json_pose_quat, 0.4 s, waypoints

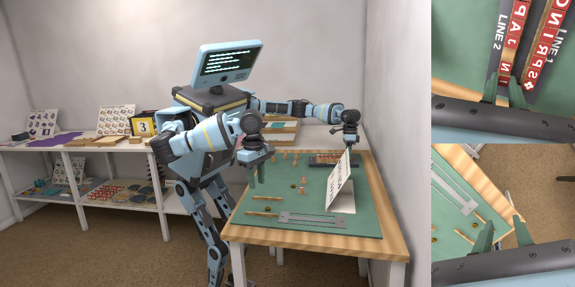R 540 -373 214, 0 1 -100, -14 -99 -1, 36. L 601 370 55, 1 -16 -99, -39 91 -15, 19. Base. Camera 1053 -1118 633, -64 71 -29, 76 64 -11
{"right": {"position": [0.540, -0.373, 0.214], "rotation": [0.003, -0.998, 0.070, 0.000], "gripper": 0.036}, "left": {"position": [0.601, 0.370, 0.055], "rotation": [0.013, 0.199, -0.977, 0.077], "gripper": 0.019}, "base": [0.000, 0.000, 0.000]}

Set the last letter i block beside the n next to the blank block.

{"right": {"position": [0.541, -0.374, 0.215]}, "left": {"position": [0.600, 0.371, 0.053], "rotation": [-0.005, 0.203, -0.978, 0.050], "gripper": 0.000}}
